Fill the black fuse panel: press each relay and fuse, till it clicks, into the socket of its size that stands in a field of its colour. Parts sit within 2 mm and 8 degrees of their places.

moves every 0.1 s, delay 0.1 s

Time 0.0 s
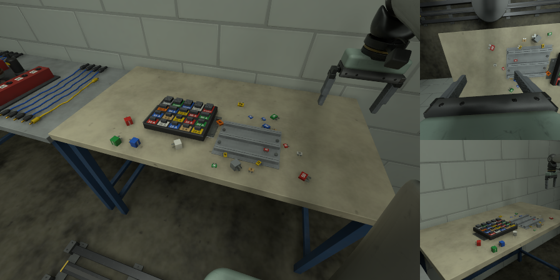C545 R586571351500600500404500529110e550522269

hold
R500498500
R500493500e500493500
R500487500e500485500
R500481500e500480500
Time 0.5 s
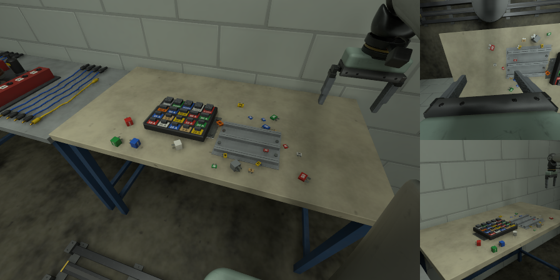C545 R586571351500600500404500529110e550523269

R500476500e500479500
R500474500e500479501
R500476500e500480501
R500480500e500480500
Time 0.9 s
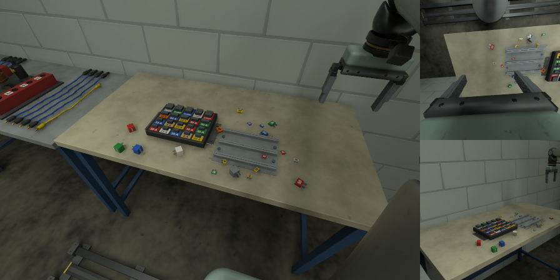C545 R586569351500600500404500529110e550523269

R500480500e500480500
R500480500e500480500
R500481500e500480500
R500482500e500480500
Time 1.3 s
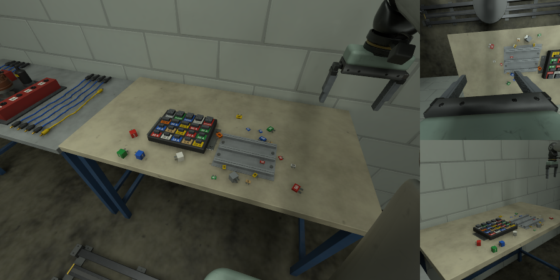C545 R586569351500600500404500529110e550523269

R500481500e500480500
R500480500e500480500
R500480500e500480500
R500483500e500480499
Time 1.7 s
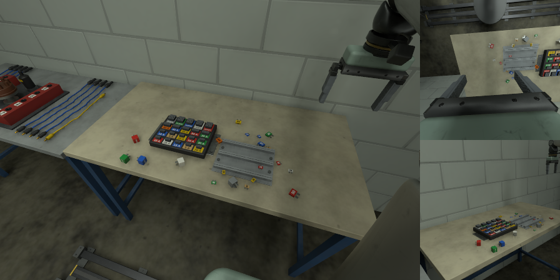C545 R586569351500600500404500529110e550523269

R500489500e500482499
R500495500
R500499500
hold
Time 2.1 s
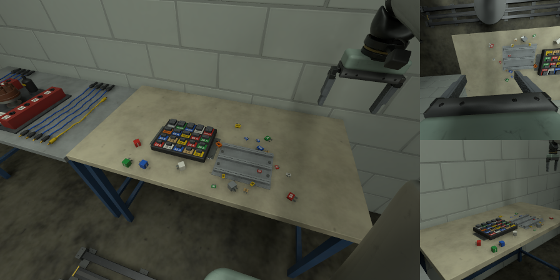C545 R586571351500600500404500529110e550522269

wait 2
B500501500
B500507500
B500518500
B501531500
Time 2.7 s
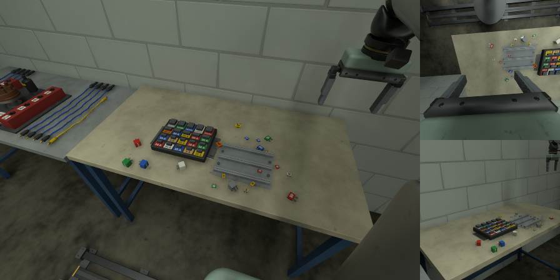C545 R586571351500600500404500529110e548522269

B501543500
B500552499
B501558499
B501561500
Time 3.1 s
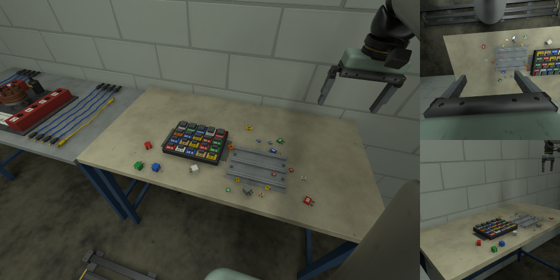C545 R586571351500600500404500529110e549522269

B500562500
B501559500
B501554499
B500546499
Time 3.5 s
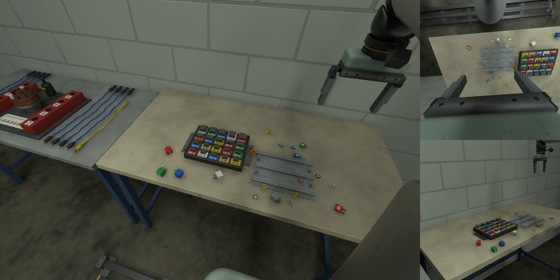C545 R586571351500600500404500529110e547522269

B500536500
B501524500
B501511500
hold
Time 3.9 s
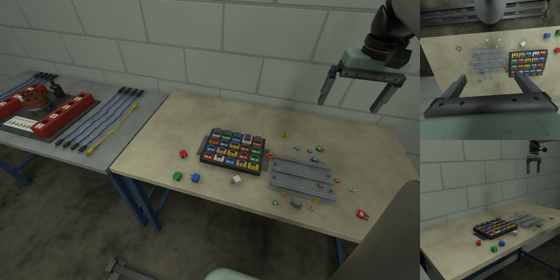C545 R586571351500600500404500529110e550522268

hold
hold
hold
hold
